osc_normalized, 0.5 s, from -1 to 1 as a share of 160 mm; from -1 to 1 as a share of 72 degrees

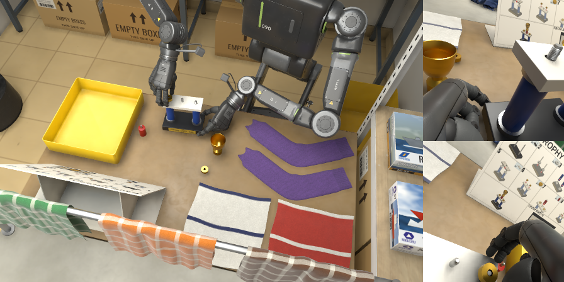R 445 -230 152, 3 0 -100, 99 14 3, 40, tips 15 19 124, 24 75 125, 7 74 125, -10 40 66, -21 39 59. L 405 -122 18, 30 -71 -64, -92 -40 1, 51, tips 14 -2 124, 14 -91 125, 6 -45 62, -10 -43 56, -22 -42 51. Base. Camera 1099 304 1173, -47 -26 -84, -50 87 1

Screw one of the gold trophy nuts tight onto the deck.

[0.026, 0.067, 0.220, 0.001, 0.000, 0.035, 0.17, 0.000, 0.000, 0.000, 0.000, 0.000, 0.000, 0.000, 0.000, 0.000, 0.000, 0.000, 0.000, 0.000, 0.000, 0.000, 0.000, 0.000, 0.000, 0.000, 0.000, 0.000, -0.20, 0.007, 0.149, 0.003, -0.015, -0.147, 0.002, 0.000, 0.003, 0.007, 0.000, 0.000, 0.000, 0.000, 0.000, 0.000, 0.000, 0.000, 0.000]
